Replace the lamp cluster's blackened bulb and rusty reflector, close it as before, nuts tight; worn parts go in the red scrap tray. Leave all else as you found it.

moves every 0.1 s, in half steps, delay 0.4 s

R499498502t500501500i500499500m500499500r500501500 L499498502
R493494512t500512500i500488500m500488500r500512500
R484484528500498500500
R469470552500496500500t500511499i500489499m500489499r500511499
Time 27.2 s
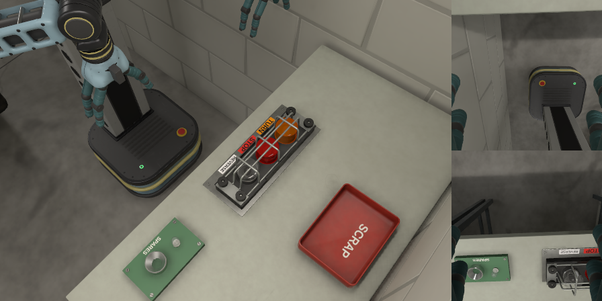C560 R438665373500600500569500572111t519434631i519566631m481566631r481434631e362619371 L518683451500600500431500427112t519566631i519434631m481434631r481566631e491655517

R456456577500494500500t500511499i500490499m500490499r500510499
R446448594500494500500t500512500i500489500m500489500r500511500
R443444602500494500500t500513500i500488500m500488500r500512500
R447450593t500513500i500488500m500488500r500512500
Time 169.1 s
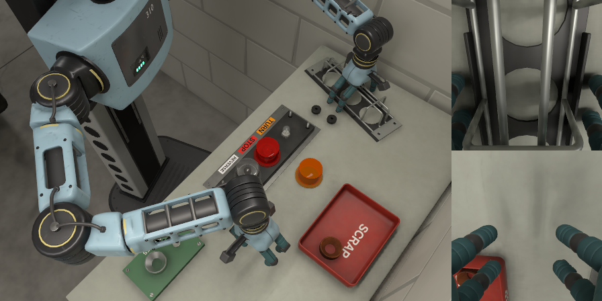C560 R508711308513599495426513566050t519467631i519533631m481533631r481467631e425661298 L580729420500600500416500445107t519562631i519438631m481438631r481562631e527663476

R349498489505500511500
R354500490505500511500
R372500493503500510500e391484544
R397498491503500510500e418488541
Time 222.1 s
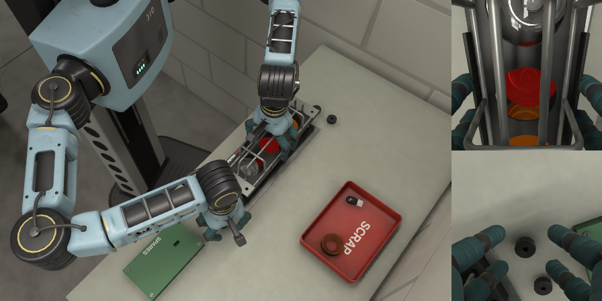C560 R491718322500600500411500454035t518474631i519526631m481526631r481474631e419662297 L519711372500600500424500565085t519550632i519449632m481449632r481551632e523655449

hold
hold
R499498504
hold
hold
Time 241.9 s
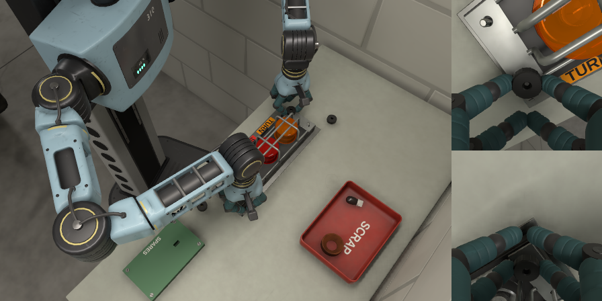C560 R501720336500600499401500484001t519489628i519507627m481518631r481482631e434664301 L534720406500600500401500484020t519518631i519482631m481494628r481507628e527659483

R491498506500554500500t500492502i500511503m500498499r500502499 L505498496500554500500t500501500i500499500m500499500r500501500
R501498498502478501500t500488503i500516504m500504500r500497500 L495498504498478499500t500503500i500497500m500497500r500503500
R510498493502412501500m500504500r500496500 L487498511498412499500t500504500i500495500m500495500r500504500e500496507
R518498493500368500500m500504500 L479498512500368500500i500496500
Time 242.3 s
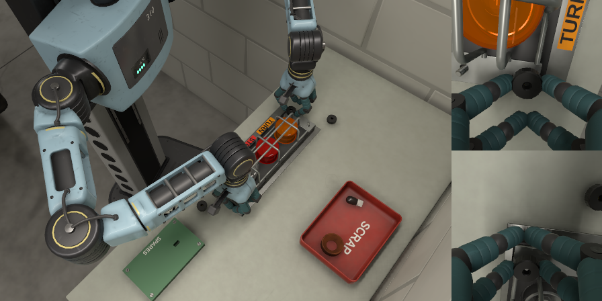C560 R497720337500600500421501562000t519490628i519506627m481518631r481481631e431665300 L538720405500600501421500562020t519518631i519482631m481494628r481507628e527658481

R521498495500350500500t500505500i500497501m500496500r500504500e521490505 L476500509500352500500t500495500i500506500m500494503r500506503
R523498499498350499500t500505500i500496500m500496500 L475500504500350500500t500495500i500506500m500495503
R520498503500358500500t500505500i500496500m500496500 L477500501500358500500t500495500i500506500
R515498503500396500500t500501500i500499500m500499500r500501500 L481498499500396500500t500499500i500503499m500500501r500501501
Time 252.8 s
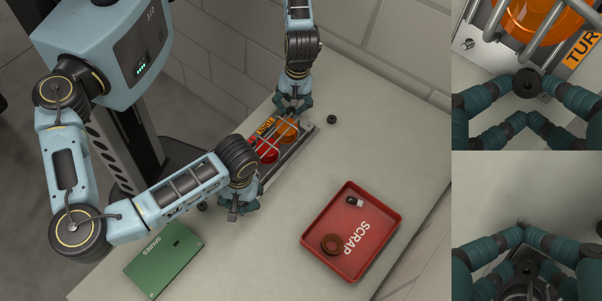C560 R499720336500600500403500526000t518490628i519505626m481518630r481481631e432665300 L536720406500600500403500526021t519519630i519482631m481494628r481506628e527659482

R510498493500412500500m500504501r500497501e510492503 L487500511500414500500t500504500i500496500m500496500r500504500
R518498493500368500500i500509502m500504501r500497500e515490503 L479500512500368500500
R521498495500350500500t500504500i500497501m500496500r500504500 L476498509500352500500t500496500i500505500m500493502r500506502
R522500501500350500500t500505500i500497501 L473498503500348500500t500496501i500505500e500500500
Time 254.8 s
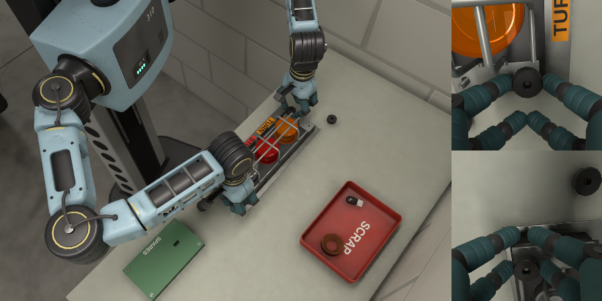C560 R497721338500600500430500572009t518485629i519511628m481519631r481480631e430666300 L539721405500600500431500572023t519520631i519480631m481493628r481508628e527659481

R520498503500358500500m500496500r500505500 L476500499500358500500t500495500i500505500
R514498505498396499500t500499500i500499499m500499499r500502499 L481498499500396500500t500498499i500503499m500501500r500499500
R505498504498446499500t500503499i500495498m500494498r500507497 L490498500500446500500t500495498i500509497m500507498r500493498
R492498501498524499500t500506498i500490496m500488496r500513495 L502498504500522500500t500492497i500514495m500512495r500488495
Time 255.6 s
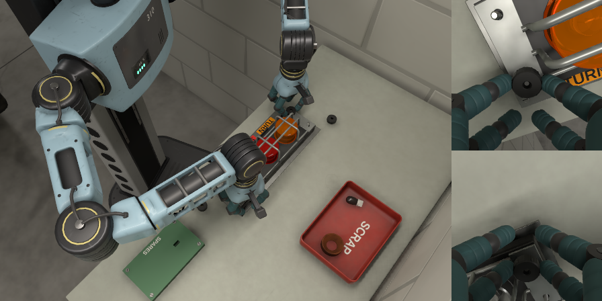C560 R503721337500600500409500458014t518484630i519514630m481519631r481481631e435665301 L533721406500600500409500458021t518519631i519481631m481489630r481511630e527659482

R477498511500642500500 L519498491500642500500t500492498i500512496m500505498r500495498
R485498511500604500500t500497501i500504501m500491497r500510496 L513498492498606499500t500497499i500504499m500502499r500498499
R492498507502554501500t500492503i500511504m500499500r500502499 L505498496498554499500t500501500i500499500m500499500r500501500
R503498500502476501500t500489503i500516504m500504500r500497500 L495498504498478499500t500503500i500497500m500497500r500503500
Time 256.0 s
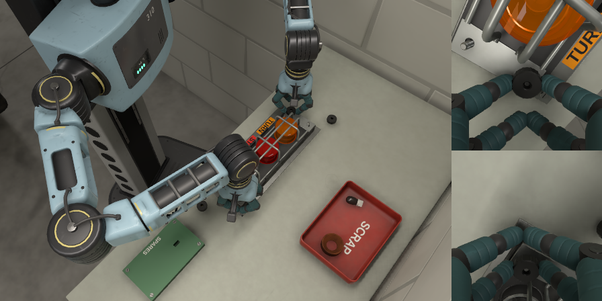C560 R499721336501600500403501526000t519490628i519504626m481518630r481481631e432665300 L536721406500600500403500526020t519518631i519482631m481494628r481506628e527659482

R510498493502412501500t500491502i500514503m500505500r500497500 L486500509500412500500t500504500i500496500m500495500r500505500e500496507
R519498491500368500500i500509502m500504501r500497500 L479500512500368500500m500496500r500504500
R522498494498352499500t500504500i500497501m500497500r500504500 L476500509500350500500t500495500i500505500m500494503r500506503
R523500499498350499500t500504500i500496500m500496500e522494507 L475498504500350500500t500495500i500505500
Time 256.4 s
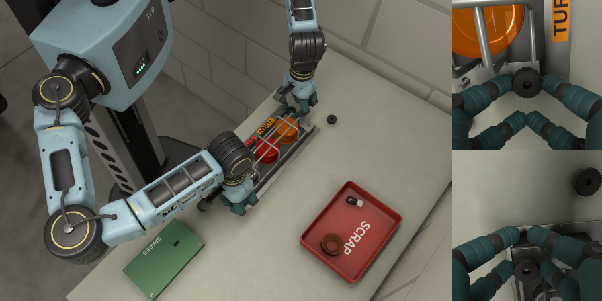C560 R497721338500600500431500572009t518485630i519511629m481519631r481480631e430665300 L538721405500600500431500572023t519520631i519481631m481493628r481507628e527659481

R519500504498358499500t500504500i500495500m500495500e524490508 L477498501500358500500t500495500i500505500
R514500505500398500500t501500500i500499500m500499500r500501500e518494506 L483498500500398500500t500498499i500504499m500500501r500499500
Rt500503499i500495498m500494498r500506498 Lt500495498i500509497m500507498r500493498
R500498503500480500500t500506498i500490496m500489496r500512496 Lt500491496i500515494m500512495r500488495
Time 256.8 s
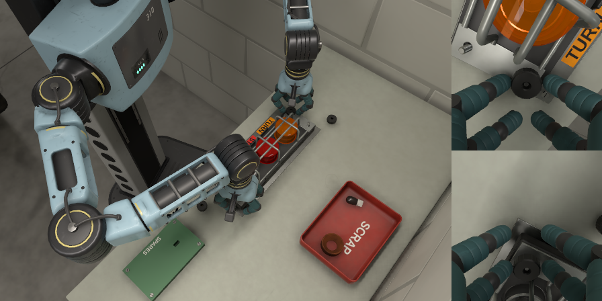C560 R500720336500600500401500510022t518481631i519519631m481521631r481480631e432665300 L535721406500600500401500510024t519520631i519480631m481487629r481513629e527658482

Rt500508497i500487495m500486495r500515494 Lt500490497i500516494m500512495r500488495
Lt500489497i500516494m500509496r500491496
R497498500i500495498 Lt500491497i500513495m500504498r500496498
Rr500514495 Lt500494498i500509497m500499500r500501500
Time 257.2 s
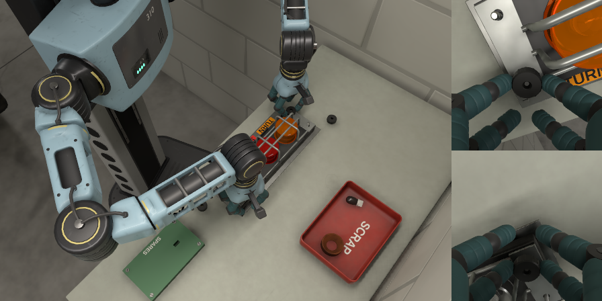C560 R503721337500600500410500457014t519484630i519514630m481519631r481481631e435664301 L533721406500600500410500457021t519519631i519481631m481489630r481511630e527659482

R493498500500524500500 L502498504500524500500t500496499i500507498m500498501r500502501
R487498498500568500500m500487495 L509498504500568500500
R480498497500612500500 L516498505500612500500t500495499e501498496
R474498501500640500500 L520498503500638500500i500508497e501496496
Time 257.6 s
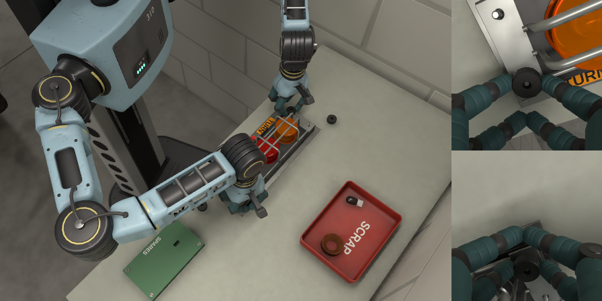C560 R503721337500600500410500456000t519490628i519504626m481518631r481482631e435664301 L533721406500600500410500457020t519518631i519482631m481494628r481506628e527659482

R474498505500648500500 L521498498500648500500t500493498i500510497m500502499r500498499e502494491
R476498509500650500500 L520498493499650502500t500492497i500511496m500504498r500496498e501500488
R482498511500624500500t500499500i500501500m500489496r500513495 L516498492499626502500t500496499i500506499m500502500r500498500e502498487
R488498509500582500500t500495502i500507503m500495499r500506498 L509500494498582499500t500501500i500499500m500499500r500501500e500498493
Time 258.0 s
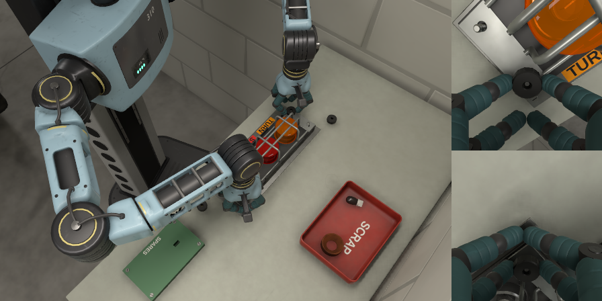C560 R501721336500600500400500494000t519490628i519504626m481518630r481482631e433665301 L535721406500600500400500495021t519519631i519481631m481492629r481508629e527659482

R496498502500514500500t500490503i500515504m500502500r500499500 L500498500498514499500t500503500i500498500m500497501r500504501e501498496
R505498496500442500500t500489502i500516504m500504500r500496500 L491498508500442500500t500504500i500496500m500495501r500505501
R513498492500388500500t500492501m500504500 L482500511500388500500t500504500i500496500m500495501r500505501
R520498493500358500500r500497500 L477500511500358500500t500502500i500498500m500491501r500508501
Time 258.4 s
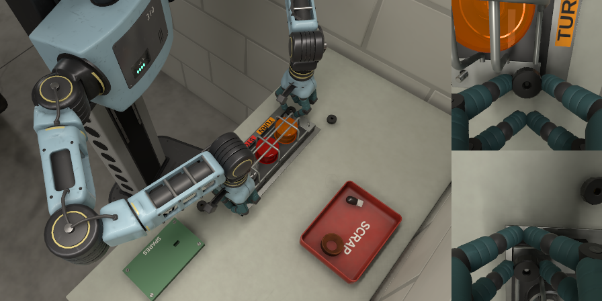C560 R497721338500600500426500567000t519489628i519505627m481518630r481482631e431665300 L538721405499600500426499567021t519519631i519481631m481493629r481507628e527658481

R522498497500350500500t500504500i500496500m500496500r500504500e524494508 L475500507501350498500t500495500i500506500m500496502r500504502
R523498502500350500500t500504500i500496500m500496500e522492507 L474498501501350498500i500506500
R519498504498374499500t500504500i500495500m500496500 L478498499500374500500t500495500i500506500
R511498505498418499500t500504500m500496500r500499500 L484498498500418500500t500498500i500503499m500501500r500499500
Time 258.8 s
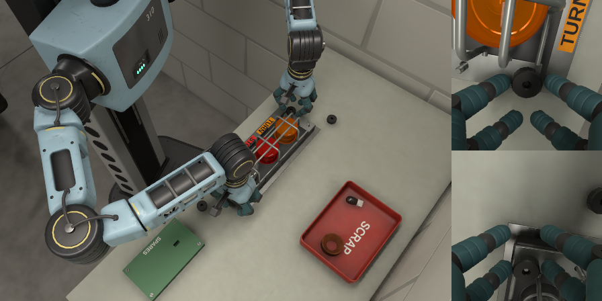C560 R498721337500600500409500541026t519478631i519520631m481522631r481478631e431665300 L537720406500600500409500542030t519523631i519477631m481488629r481512629e527658482

R499498502498484499500t500501500i500497499m500496499r500504499 L496500502500484500500t500495498i500509496m500507497r500493497
R488500499500558500500t500504499i500492497m500491497r500510497 L508500503500558500500t500492496i500515494m500512495r500488495e501496496
R480500497500614500500t500506497i500488495m500486495r500516495 L516500505500612500500t500491496i500516494m500513495r500488495e501494496
R476500499500644500500m500486495 L520498503500642500500t500490496i500516494r500491496e501494496
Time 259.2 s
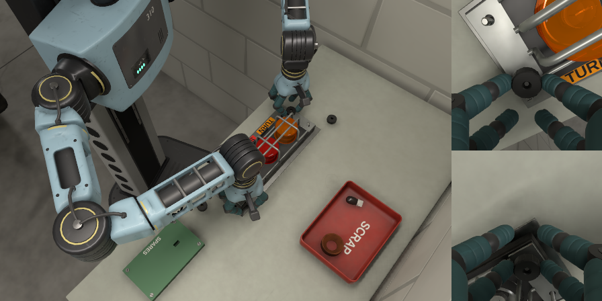C560 R502721337500600500407500464018t519482631i519517631m481520631r481480631e434664301 L533720406500600500406500465022t519519632i519481632m481485631r481515631e527659482

R474498505500650500500r500514495 L521498498499650502500t500490497r500495498e502496491
R476498509500650500500 L520498493499650502500
R480498510500624500500t500499500i500501500m500488495r500513495 L516498492499626502500t500495499i500508498m500502499r500497499
R487498508500582500500t500495502i500508503m500495498r500506498 L509498494498584499500t500500499i500501500m500499500r500500499
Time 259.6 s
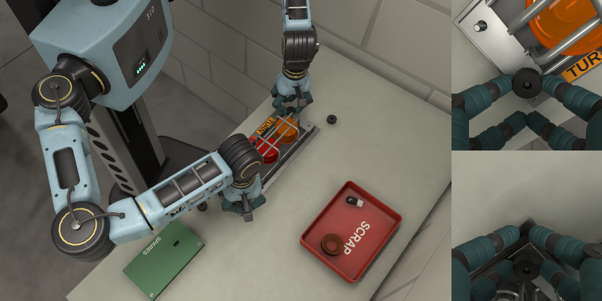C560 R501721336500600500400500494004t519488629i519508628m481518631r481482631e434664301 L535721406500600500400500494020t519518630i519482631m481494628r481507627e527659482

R496498502500514500500t500490503i500515505m500502500r500499500 L500498500498516499500t500502500i500498500m500498500r500502500
R506498495500442500500t500490503i500516504m500504500r500496500 L490498507501442498500t500504500i500496500m500496500r500504500
R513498492500388500500m500504500 L483498510500386500500e500498507
R519498494500358500500i500506501r500497500e515494503 L477498511500358500500
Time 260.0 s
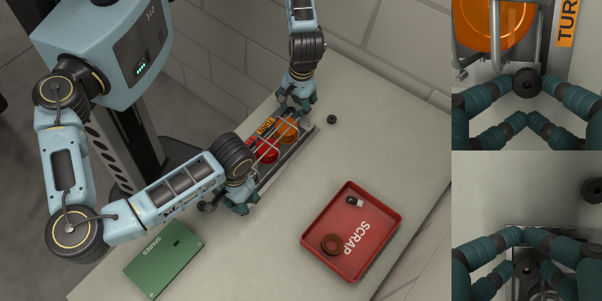C560 R497721338500600500425500567000t519489628i519505626m481518631r481482631e431665300 L538721405499600500426499567021t519519631i519482631m481494628r481507628e527658481

R522500497500350500500t500505500i500496500m500496500r500505500e522492507 L475498507500350500500t499496500i500506499m500494503r500505503
R523500502500350500500i500496500m500496500r500505500 L474500501500350500500i500506499m500495503
R518500503500376500500t500505500i500496500m500496500r500505500 L478500499500374500500i500505500r500504503
R509498504498418499500t500501500i500499500m500500501r500501500 L486500499500418500500t500501500i500502500r500502501
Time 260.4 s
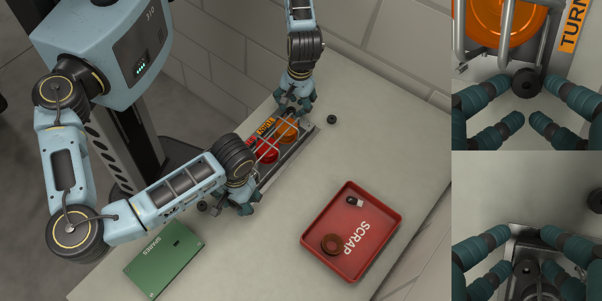C560 R498721337500600500409500541026t519478631i519521631m481522631r481478631e431665300 L537721406500600500409500542028t519522631i519478631m481490628r481510628e527659481

R499498502498484499500t500502499i500496499m500495499r500506498 L496498502500486500500t500497499i500507498m500505498r500495498
R488498499498558499500t500506498i500491497m500490497r500511496 L506498505500558500500t500493498i500513496m500511496r500489496
R478500499500612500500t500508496i500487495m500485494r500516494 L516498505500612500500t500491497i500515494m500513495r500487495
R474498501500642500500 L520498503500642500500r500491496e501498496
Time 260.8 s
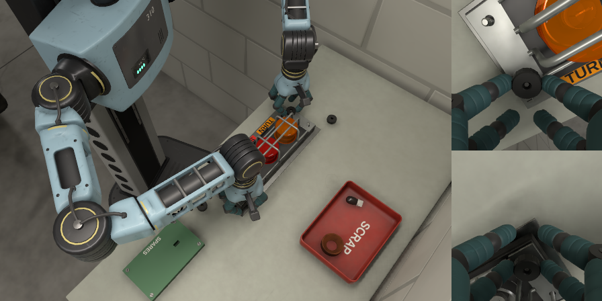C560 R502721337500600500407500464017t519484631i519517631m481520631r481481632e434664301 L533721406500600500407500464023t518519631i519481631m481485631r481515631e527658482

R474498505500650500500t500503499 L521498498500650500500t500490497i500515494m500507497r500494497e502494491
R476498509500650500500i500498499 L520498493500650500500r500494498e502492487
R480498510500626500500t500499501i500501500m500489496r500513495 L516498492500626500500t500495499i500508498m500503499r500497499
R488498509500582500500t500494501i500507502m500495498r500507497 L509498494500584500500t500501500i500501500m500499500r500501500
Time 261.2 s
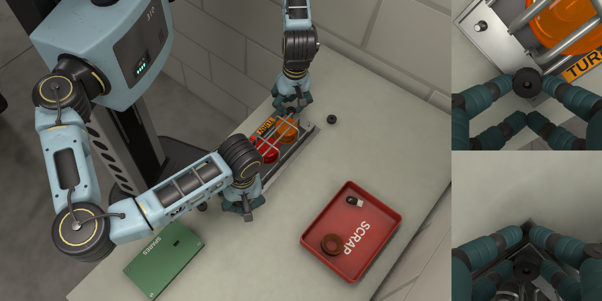C560 R501721336500600500400500494001t519490628i519508628m481518631r481481631e433665301 L535721406500600500400500494020t518519630i519482631m481494628r481506628e527659483

R498498503500516500500t500489503i500514504m500502500r500499500 L500498500500516500500t500502500i500498500m500498500r500502500
R506498495500442500500t500488502i500515504m500504500r500496500e504494501 L490500507498442499500t500504500i500496500m500496500r500504500
R513498492500388500500t500492502m500504501e509490502 L482500511498386499500
R519498494500358500500r500497500 L477500511500358500500m500496501r500504501
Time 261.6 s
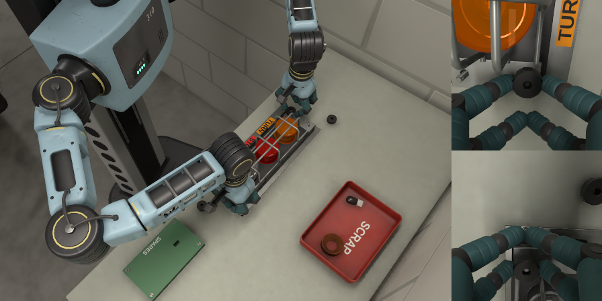C560 R497721338500600500426500567000t519490628i519506627m481518631r481481631e431666300 L538721405500600500426500567021t518519631i519482631m481494628r481507628e527658481

R521500498500350500500t500504500i500496500m500496500r500504500 L475500507500350500500t500496500i500506500m500494503r500505503
R523498502500350500500i500496500m500495500 L474498501500350500500i500506500
R519498501500374500500t500505500i500496500m500494500 L478498499500374500500t500496500e501498496
R512498504500416500500t500501500i500499500m500498500r500502500 L486498499500418500500t501500500i500502499
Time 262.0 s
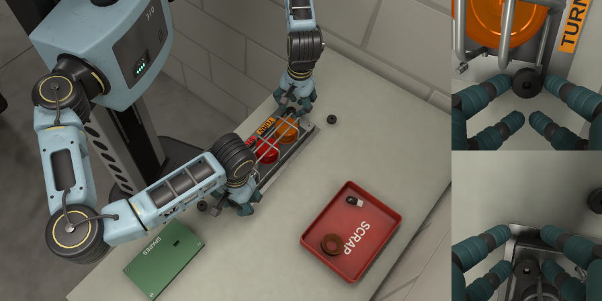C560 R498721337500600500409500541026t519478631i519520631m481522631r481478631e431665300 L537721406500600500409500542028t518523631i519478631m481490628r481510628e527658482

R499498502498484499500t500503499i500495499m500493498r500506498 L496498502500484500500t500497499i500508497m500505498r500495498
R488498499498558499500t500506497i500490496m500488495r500512495 L506498505500558500500t500493498i500514495m500511496r500489496
R480498497500614497500t500508497i500488495m500485494r500515494 L516500505500612500500t500491497i500516494m500514495r500487495
R474498501501644498500t500505498r500514495e482500494 L520498503500642500500m500510496
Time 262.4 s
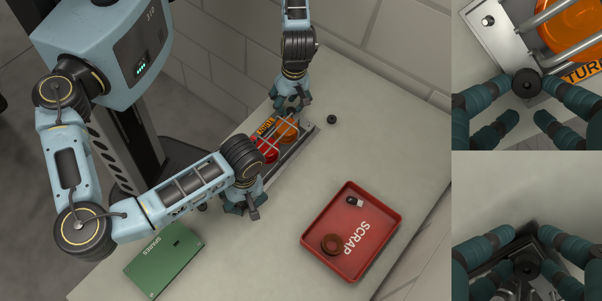C560 R502721337499600500407499464018t519483631i519517631m481519632r481480631e434665301 L533721406500600500406500465023t518520631i519481632m481485631r481515631e527659482

R474498505501650498500e484498495 L521498498500650500500t500490497i500516494m500507497r500493497e504498491
R476498509502650501500i500499500 L520498493500652500500e502494487
R480498510500624500500 L516498492500624500500
R487498508500578500500 L509498494500578500500
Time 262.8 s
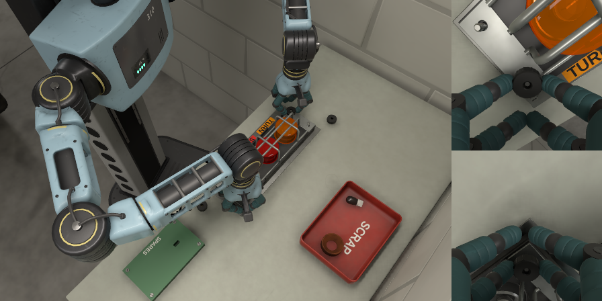C560 R501721336500600499400500494002t519489628i519508627m481518631r481481631e433665301 L535721406500600500400500494020t519519631i519482631m481494628r481506628e527659483

R494498505500536500500 L503498500500536500500
hold
L499498502
hold
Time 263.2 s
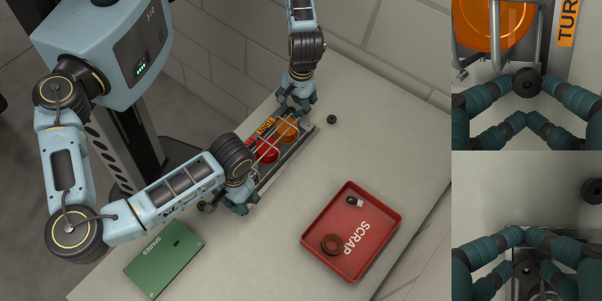C560 R497721338500600500425501566000t519490628i519506626m481518631r481481631e431665300 L538721405500600500426500567020t519518631i519482631m481494628r481506628e527658481

Lt500493498i500512496m500505498r500495498
R497498500500502500500t500497501i500504501m500491496r500510497 L499498502498502499500t500498499i500504499m500502499r500498499
R498498499500498500500t500492502i500511503m500499499r500502499 L498498503498498499500t500501500i500499500m500499500r500501500
R505498496500456500500t500488503i500515504m500504500r500497500 L492498507500456500500t500503500i500497500m500497500r500503500
R510498493500408500500i500513503m500504500r500496500 L485498511500406500500t500504500i500496500m500496500r500504500
R518498493500368500500i500508502m500503500 L479500512500368500500e500498507
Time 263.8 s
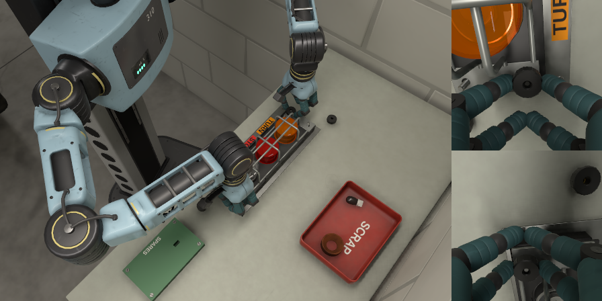C560 R497721338500600500432500573000t519490628i519506627m481518631r481481631e430665300 L539721405500600501432500573020t519519631i519482631m481494628r481506628e528658480

R521498495500352500500t500504500i500497501m500496500r500504500 L477500508500352500500t500496500i500506499m500494503r500506503
R523498499500348500500i500497500r500504500 L475500504500350500500t500496500i500506499
R520500503500358500500i500496500r500504500e524490508 L476500499500358500500t500496500
R514500505498396499500t499500500i500499500m500498500r500502500e518492506 L481498499500396500500t500499500m500500501r500499500
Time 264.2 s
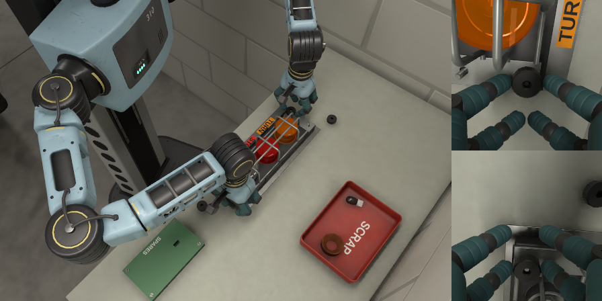C560 R498721337500600500414500550024t519479631i519520630m481522631r481478631e431665300 L537721406500600500414500551028t519522631i519479631m481491628r481509628e527659481

R506498505500448497500t500502499i500494498m500494498r500506498 L488498499500446500500t500496498i500509497m500507497r500493497
R493498500500524497500t500506498i500489496m500488496r500512496 L500498503500524500500t500492497i500514495m500512495r500488495
R484498498500588500500t500508497i500487495m500485495r500515495 L512498504500588500500t500491497i500515495m500512495r500488495
R476498499500630500500m500486495r500514495 L519498504500632500500i500516494e501498496
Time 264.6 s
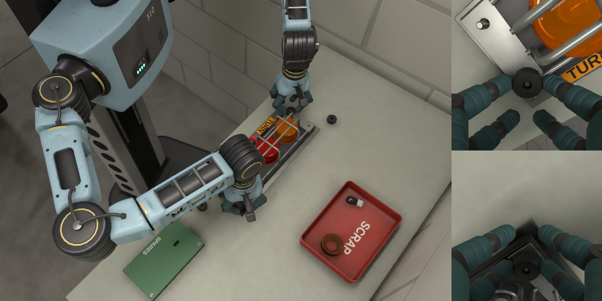C560 R502721337499600500405499470018t519483631i519517631m481519631r481480631e434665301 L534721406500600500404500471022t519520631i519481631m481486631r481514631e527659482

R473498503500648500500i500496498 L522498501500648500500e501496496
R475498507500650500500 L521498495499650502500t500491497e502494491
R477498511500642500500r500513495 L519498491499642502500t500493498i500511496m500505498r500496498
R483498510500604500500t500497501i500504502m500491497r500509497 L512498494498604499500t500498499i500504499m500502499r500498499
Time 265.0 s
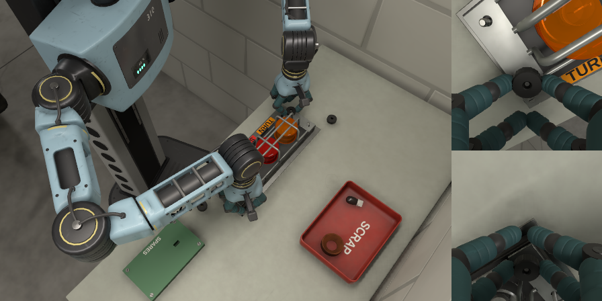C560 R501721336500600500401500484001t519489628i519507627m481518631r481482631e434664301 L534721406500600500401500484020t519518630i519482631m481494628r481506628e527659482

R491498506500554500500t500492502i500511504m500499499r500502499 L505498496498554499500t500501500i500499500m500499500r500501500
R501498498500478500500t500488503i500516504m500504500r500497500 L495498504498478499500t500503500i500497500m500497500r500503500
R510498493500412500500i500514503m500504500r500496500 L486498509500412500500t500504500i500496500m500496500r500504500
R518498493500368500500m500504500 L479498512500368500500e500496507
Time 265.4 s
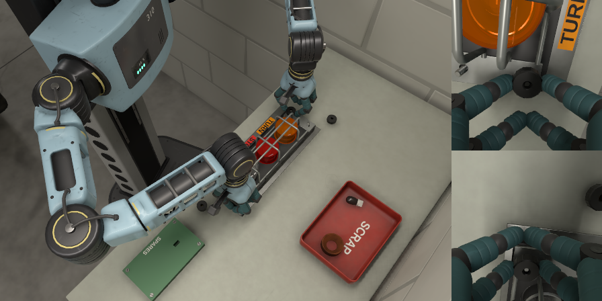C560 R498721337500600500421500562000t519490628i519505626m481518631r481481631e431665300 L538721405499600500421499562020t519519630i519482631m481494628r481506628e527658481

R521498495500352500500t500504500i500497501m500496500r500504500 L476498509500352500500t499497501i500505500m500494503r500506503
R523500499500350500500t500505500i500496500r500504500e522492507 L475500504500350500500t499496501i500505500
R520500503500358500500i500496500r500504500 L476500499500358500500i500505500
R515500503500396500500t500499500i500499500m500499500r500501500 L481500499500396500500t500499500i500502500r500502501
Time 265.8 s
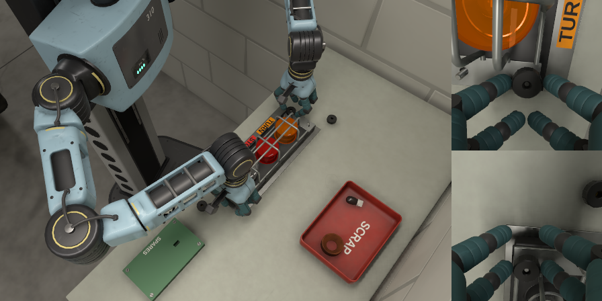C560 R498721337500600500414500551024t519479631i519520630m481521631r481478631e431665300 L537721406500600500414500551027t519522630i519479631m481490628r481509628e527659481

R506498505498446499500t500502499i500495498m500494498r500506498 L490498500500446500500t500496499i500507498m500505499r500496499
R494498501498522499500t500506498i500490497m500489496r500511496 L500498503500524500500t500492497i500513495m500511496r500490496
R484498498498588499500t500509497i500487495m500485495r500515495 L512498504500588500500t500490496i500517493m500514494r500487494
R477498498500632500500t500506498m500486495r500514495 L519498504500632500500i500516494r500490496e501496496
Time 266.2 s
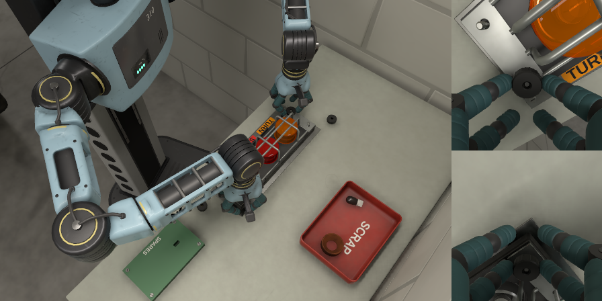C560 R501721336500600500402500479018t519483631i519517631m481519631r481480631e434665301 L534721406500600500402500480023t518520632i519481632m481486631r481514630e527658483

R473498503500650500500i500495498 L522498501500648500500t500490497i500517494r500493497e501494496
R474498508500650500500 L521498495500650500500e502492487
R477498511500642500500 L519498491500642500500t500493498i500513496m500505498r500495498
R483498510500604500500t500497501i500504502m500491497r500509497 L513498492500604500500t500498499i500504498m500502499r500498499
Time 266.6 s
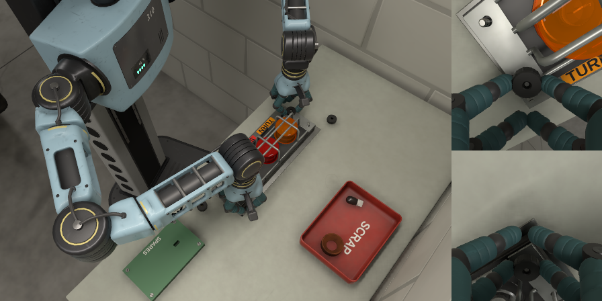C560 R501721336500600500401500484001t519489629i519507627m481518631r481482631e434665301 L534721406500600500401500484020t518518631i519482631m481494628r481507628e527659483

R491498506500554500500t500492502i500511503m500498499r500502499 L505498496500554500500t500501500i500499500m500499500r500501500
R501498498500476500500t500488502i500516504m500504500r500497500 L495498504500478500500t500503500i500497500m500497500r500503500
R510498493500412500500t500490502i500514503m500504500r500497500 L486498509500412500500t500504500i500496500m500496500r500504500
R518498493500368500500m500504500r500497500e515492503 L479500512500368500500r500504500e496500512
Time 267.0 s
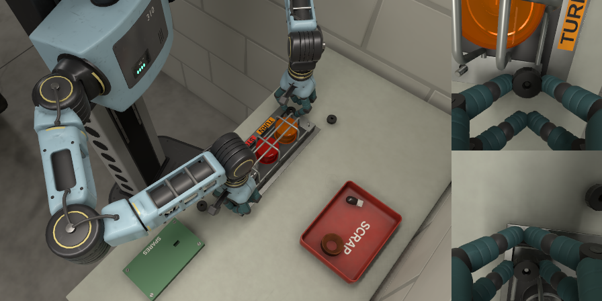C560 R498721337500600500421500562000t519490628i519505627m481518631r481481631e431665300 L538721405500600500421500562020t518518631i519482631m481494628r481507628e527658481

R521498495500352500500t500503501i500497501m500496501r500504501e516492505 L476500509500352500500t500495500i500506500m500493503r500506503
R523498499500350500500i500496500m500496500r500504500e522492507 L475498504500350500500t500495500i500506500
R520498503500358500500t500505500i500495500m500495500r500505500e524494508 L476498499501358498500t500495500
R515500503500396500500t500501499i500498499m500497499r500503499 L481500499501396498500t500499499i500504498m500501500r500500501
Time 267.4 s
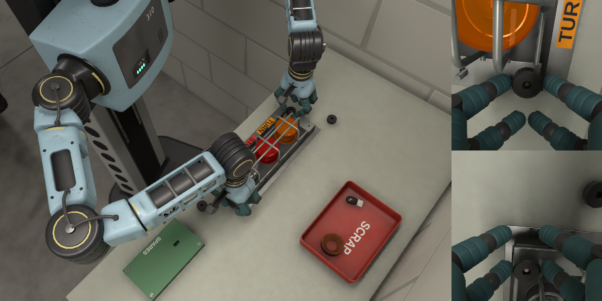C560 R498721337500600500414500550025t519479631i519520630m481521631r481479631e431666300 L537721406500600500414500551027t518522631i519479631m481491628r481510628e527659481

R505498504500446500500t500504498i500494498m500492497r500508497 L490500500500446500500t500495498i500510496m500507498r500494498
R494498501500524500500t500506497i500490496m500487495r500513495 L502500504500524500500t500492497i500515494m500512495r500488495
R484498498498588499500t500508497i500488495m500485494r500515494 L511498505500588500500t500490497i500516494m500512495r500488495
R476498499498632499500 L519498504500632500500i500516494
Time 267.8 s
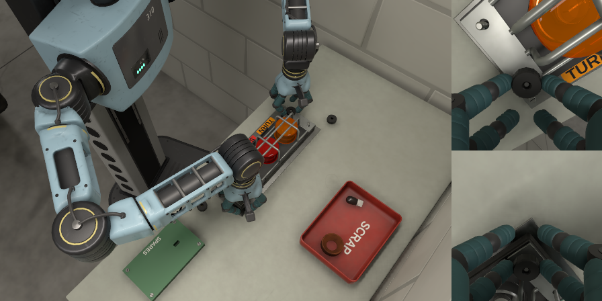C560 R502721337500600500404500471017t519483631i519517631m481519631r481480631e434664301 L534721406500600500404500471023t518519631i519480632m481485631r481515631e527658482

R473498503500648497500t500502499i500496498m500486495r500514495 L522498501499648502500e501498496
R474498508501650498500i500499500 L521498495499650502500e502494491
R477498511500642500500 L519498491497642500500t500493498i500512496m500504498r500496498
R485498511502604501500t500497502i500504502m500491497r500510497 L512498494498604499500t500498499i500504499m500501499r500499499
